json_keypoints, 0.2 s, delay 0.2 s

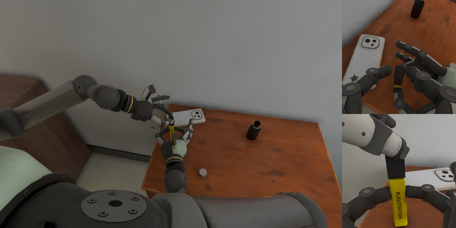R 510 -187 795, 95 28 -12, 28 -96 1, 14, tips 0 -18 128, 23 78 145, 0 14 130, -23 78 145. L 509 -180 860, 27 -77 -58, -91 -40 10, 20, tips 0 20 145, 23 -93 136, 0 -18 146, -23 -93 136. Camera 77 -314 1408, 62 18 -76, 22 -97 -5
{"right": {"points": [395.6, -219.7, 809.2, 505.4, -170.3, 795.1, 514.9, -203.1, 795.4], "thumb": [0.0, -18.0, 128.1], "index": [23.0, 78.0, 145.2], "middle": [0.0, 13.8, 130.2], "ring": [-23.0, 77.9, 145.0]}, "left": {"points": [476.7, -87.6, 929.6, 491.1, -187.7, 862.1, 527.7, -171.7, 858.0], "thumb": [0.0, 19.7, 144.6], "index": [23.0, -93.3, 136.2], "middle": [0.0, -18.1, 146.3], "ring": [-23.0, -93.3, 136.2]}}

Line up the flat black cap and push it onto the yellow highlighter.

{"right": {"points": [395.6, -219.6, 809.1, 507.3, -176.9, 795.1, 512.9, -196.2, 795.3], "thumb": [0.0, -4.3, 120.1], "index": [23.0, 78.3, 145.2], "middle": [0.0, -7.5, 116.1]}, "left": {"points": [462.3, -89.3, 951.5, 475.8, -189.8, 884.1, 513.9, -173.2, 879.9], "thumb": [0.0, 20.1, 145.0], "index": [23.0, -102.5, 129.4], "middle": [0.0, -18.8, 146.3], "ring": [-23.0, -102.5, 129.4]}}
